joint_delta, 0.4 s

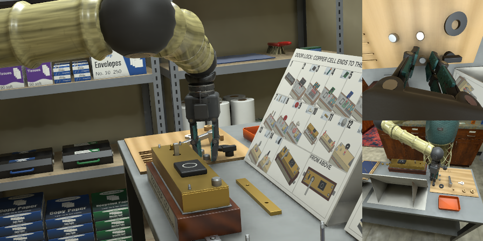R joints 95 26 75 101 -88 -77 1, 715 21 28, 0 -1 -100, 96 -28 0, 28. Torso joints 644. Camera 509 -1206 381, 12 97 -21, 99 -14 -8

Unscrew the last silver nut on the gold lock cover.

R512506510506513486508500
